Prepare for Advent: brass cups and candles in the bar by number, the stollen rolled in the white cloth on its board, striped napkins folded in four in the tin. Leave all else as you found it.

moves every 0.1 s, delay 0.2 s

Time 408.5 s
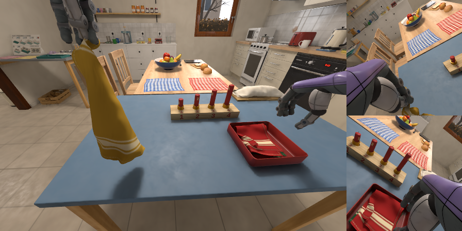C535 R581553317499600501496499600040t515519624i521574625m504574625r488575622e625532236 L467506307500600502522502402000t513452623i523454624m504450627r487453622e409495268

L524513506
L528515508
L529517509500501500500
L529518510
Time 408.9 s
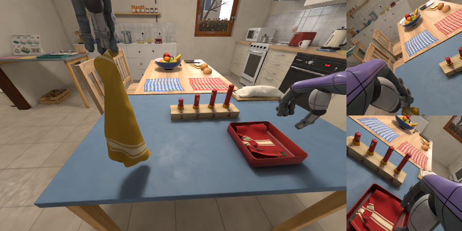C535 R581553317500600501496499600040t515519624i521574625m504574625r488575622e625532236 L476510309500600502522502402000t513452623i523454624m504450627r487453622e415495272

L528520510500502500500e518502512
L527519509
L526520509
L526520510500501500500
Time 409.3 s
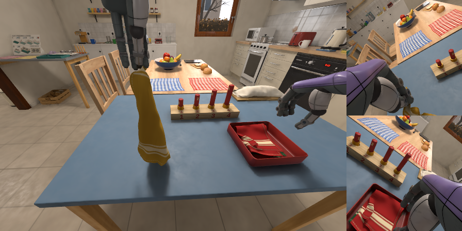C535 R581553317500600501496499600040t515519624i521574625m504574625r488575622e625532236 L487518313499600501520502402000t513452623i523454624m504450627r487453622e423495277

L527520510500502500500
L527519510501502499500
L527519509501502499500
L526520510
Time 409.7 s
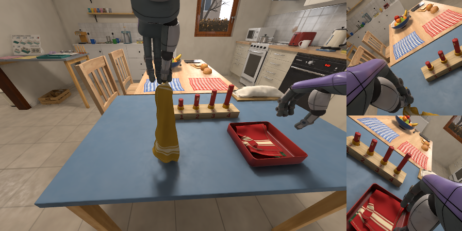C535 R581553317500600501496499600040t515519624i521574625m504574625r488575622e625532236 L499526317499600501518501402000t513452623i523454624m504450627r487453622e432499283

L526520510500501500500e522504507
L526520509500502500500e523505507
L527519509
L527520510500502500500
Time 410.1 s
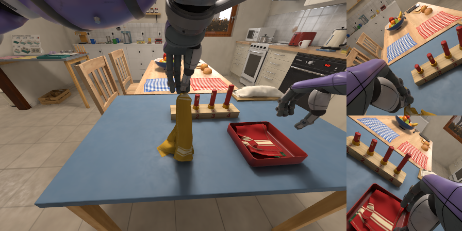C535 R581553317500600501496499600040t515519624i521574625m504574625r488575622e625533236 L509535321499600502517502401000t512452623i523454624m504450627r487453622e441501286

L526521510500502500500
L525521509500502500500
L525522509501502499500
L524523510501503499500
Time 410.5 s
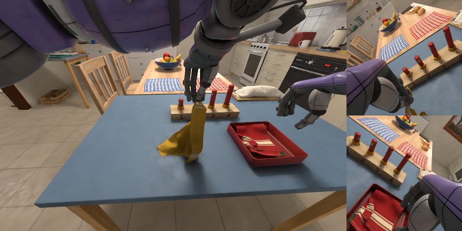C535 R581553317500600501496499600040t515519624i521574625m504574625r488575622e625532236 L520543325499600501514501401000t512452622i523454624m504450627r487453622e451506289

L523524510500503500500
L522524510500503500500e519509502
L522523508500503500500e519511502
L520520508501503499500e515512502
